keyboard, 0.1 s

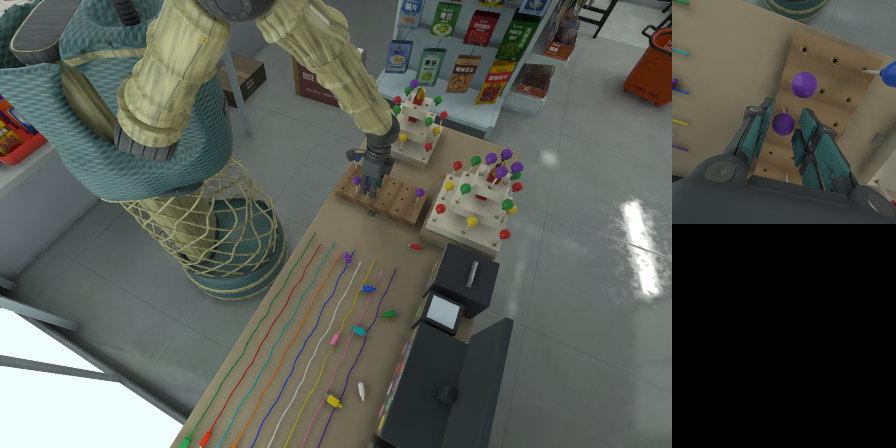R 123 785 601, 0 100 0, 44 0 90, 35. Base. Camera 1704, 2 86 51, 100 -2 0

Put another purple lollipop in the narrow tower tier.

> d1 x14
